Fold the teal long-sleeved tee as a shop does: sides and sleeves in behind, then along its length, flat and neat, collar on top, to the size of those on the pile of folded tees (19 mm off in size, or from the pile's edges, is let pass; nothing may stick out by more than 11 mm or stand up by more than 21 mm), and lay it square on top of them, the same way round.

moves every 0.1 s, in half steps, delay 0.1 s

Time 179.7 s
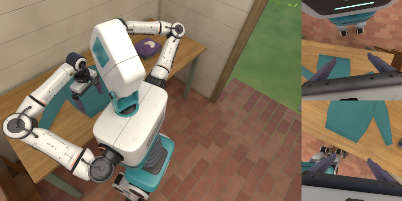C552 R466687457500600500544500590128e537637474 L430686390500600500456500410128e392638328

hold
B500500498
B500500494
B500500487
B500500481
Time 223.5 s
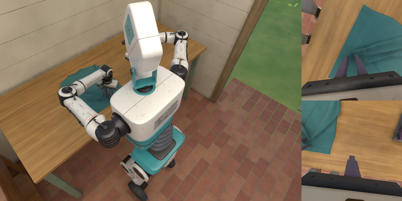C552 R477733502500600501567500574000e552667504 L430759456489599502402489514028e403675390

L524498496
L526490496
L524478496500498498496
L511460490499488496500
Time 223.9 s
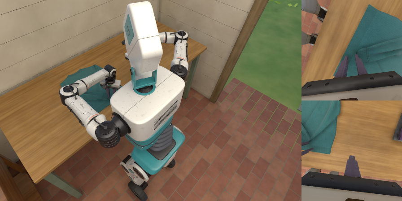C552 R477733502500600501567500574000e552667504 L436756456490599502402490514028e404674392

L495446483499478492493
L479450473499472492500
L464462465499468494493
L458472464501468494500
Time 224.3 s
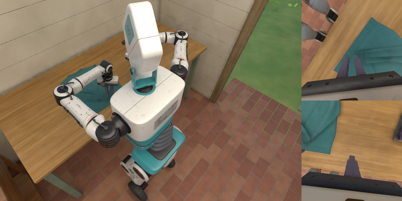C552 R477733502500600501567500574000e552667504 L432746450494600500400495494017e399669385

L457476462501468494496
L457482462499468494500
L458488464499468494497
L458494464499468496500
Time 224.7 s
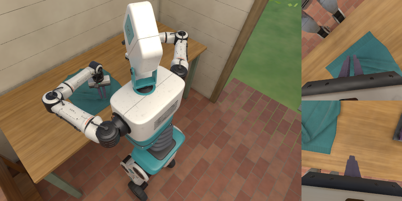C552 R477733502500600501567500574000e552667504 L424742443499600500404499472010e393668377

L455500463500468498500
L455502463500468500500
L455504463500468500497e482494452
L455506463498468500500
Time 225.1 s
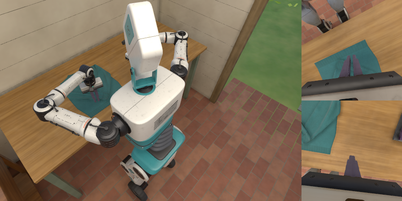C552 R477733502500600501567500574000e552667504 L414742435500600501414500449004e388668366

L455510463498468500495
L455516463500468500500
L458516466500470500500
L472510480500482500500
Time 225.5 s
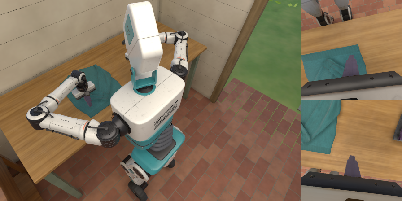C552 R477733502500600501567500574000e552667504 L403745426500600500431500428000e384669353

L491504493
hold
hold
R488502488
